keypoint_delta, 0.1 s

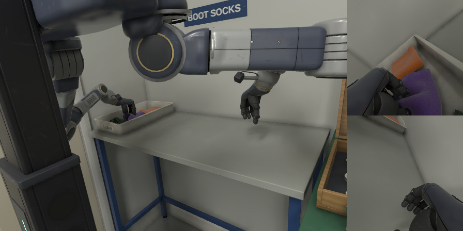R 251 282 796, 0 100 0, -21 0 98, 45, tips 15 17 124, 21 76 125, 4 77 125, -13 77 122, -28 79 109. L -272 348 1222, 16 97 19, -63 24 -74, 9, tips 8 -32 124, 22 -54 125, 4 -57 126, -13 -53 123, -28 -50 109. Base. Camera 384, -3 29 96, 99 11 0

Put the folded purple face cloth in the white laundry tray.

R500500500499500505501500496t500500499i500500500r500500500l500500499 L500501501505497505494502492t509476492i499510496m500508496r500504498l500499500 B500500500
